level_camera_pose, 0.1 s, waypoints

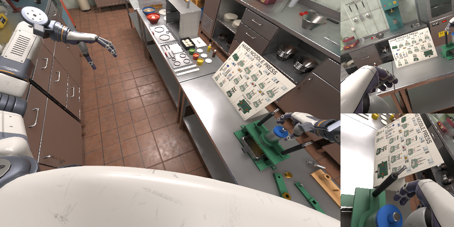R 497 519 241, -1 100 -1, 15 1 99, 66, tips 15 6 125, 24 87 125, 7 87 126, -10 40 65, -21 39 59. L -290 359 500, 39 90 -21, -84 26 -47, 90, tips 15 6 124, 20 -99 125, 4 -99 125, -12 -99 121, -28 -99 105. Base. Head 9 58. Camera 1502, 0 85 53, 100 0 0
R624630310499600499515501599066t500500500i500500500m500500500r500500500l500500500 L427590375539590479416526453090t500500500i500500500m500500500r500500500l500500500 B500500500 E500500

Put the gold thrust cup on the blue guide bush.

R625617309499600499515501599064t501502500i500499500m500498500 L427590375539590479416526453091i500499500m500501500l500501500
